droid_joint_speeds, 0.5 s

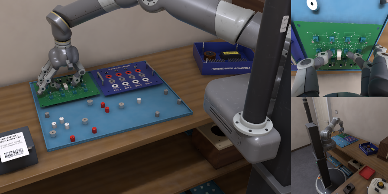R joints -39 70 9 47 -31 66 -64, 643 518 852, 12 5 -99, -7 100 4, 44, tips 0 -35 175, 30 107 170, 0 33 178, -30 100 174. Torso joints 787. Base. Camera -567 600 1549, 79 -28 -55, -33 -94 0

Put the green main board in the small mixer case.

[0.01, -0.05, 0.00, 0.03, 0.00, 0.02, -0.01, 0.80, 0.000, 0.000, 0.000, 0.000, -0.006, 0.002, 0.000, 0.000, 0.000, 0.000, -0.011, 0.002, 0.000, 0.000, 0.000, 0.000]
